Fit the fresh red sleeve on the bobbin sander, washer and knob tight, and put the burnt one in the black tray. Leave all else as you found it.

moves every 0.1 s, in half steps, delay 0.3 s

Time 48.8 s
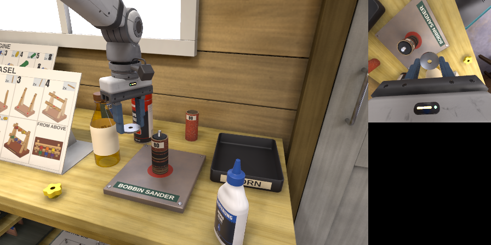C524 R466567383501600500431501428046e442474299

R435568475500468500500
R460590485501470502500
R481604491500472503500
R495606496498474501500
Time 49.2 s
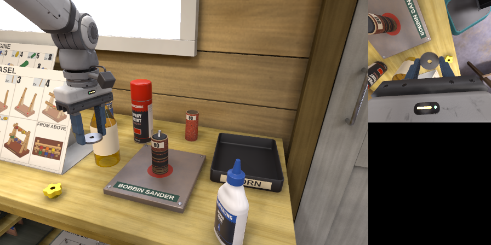C524 R445572374501600500448500415046e436471292

R500594500500478500500
R501576502502482499500
R500550500
R500530500500496500500
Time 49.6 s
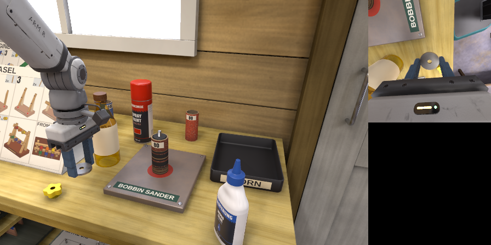C524 R440593372500600499467499405046e435474301

R500518500
R502514499
R500508500
hold
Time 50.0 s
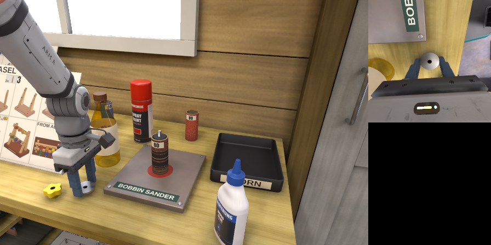C524 R440605372500600500476500403046e436478309

hold
R499506498500500500516
hold
hold
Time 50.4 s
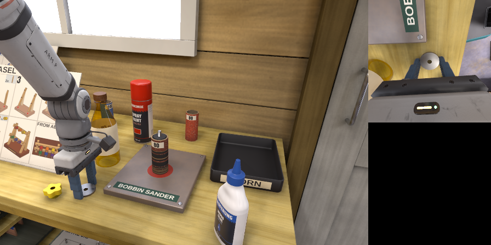C524 R440606372500600500476500403046e436478310

hold
hold
hold
R502498506
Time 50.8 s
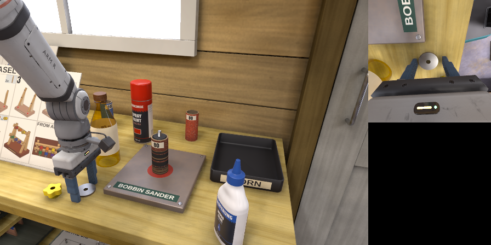C524 R440606371500600500476500403062e436478310

R502486503
R500460500
R500430500
R500410500
